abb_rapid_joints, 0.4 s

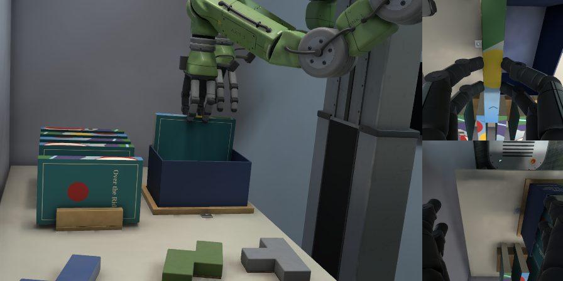R joints -4 -66 46 132 119 149 31, 200 -190 205, 0 0 -100, -3 100 0, 126, tips 18 -74 147, 18 74 147, -18 74 147, -18 -74 147. L joints -50 -36 73 76 123 144 83, 292 -56 190, 1 -1 -100, 1 100 -1, 17, tips 18 16 146, 18 -17 146, -18 -17 146, -18 16 146. Torso joints 824. Camera 617 1116 372, -29 -94 -19, -96 28 9
T_ROB_R: MoveAbsJ [-3.8,-65.8,46.4,132.4,119.3,148.7,31.0], vmax, fine, tool0;
T_ROB_R: g_MoveTo 126.1;
T_ROB_R: Set_thumb [18.4,-73.8,146.7];
T_ROB_R: Set_index [18.4,73.6,146.7];
T_ROB_R: Set_middle [-18.4,73.6,146.7];
T_ROB_R: Set_ring [-18.4,-73.6,146.7];
T_ROB_L: MoveAbsJ [-50.1,-36.4,72.5,75.8,123.0,143.8,82.9], vmax, fine, tool0;
T_ROB_L: g_MoveTo 17.3;
T_ROB_L: Set_thumb [18.5,16.2,145.7];
T_ROB_L: Set_index [18.4,-17.1,146.1];
T_ROB_L: Set_middle [-18.4,-16.9,145.9];
T_ROB_L: Set_ring [-18.4,16.5,145.8];
Set_torso [824.2];

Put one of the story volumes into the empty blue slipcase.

T_ROB_R: MoveAbsJ [-3.8,-66.0,46.6,132.4,119.1,148.9,30.9], vmax, fine, tool0;
T_ROB_L: MoveAbsJ [-49.5,-32.2,62.2,75.8,132.5,132.0,91.2], vmax, fine, tool0;
T_ROB_L: g_MoveTo 2.5;
T_ROB_L: Set_thumb [18.4,-10.3,131.6];
T_ROB_L: Set_index [18.4,19.8,124.4];
T_ROB_L: Set_middle [-18.4,19.7,124.4];
T_ROB_L: Set_ring [-18.4,-19.5,124.8];
Set_torso [823.4];
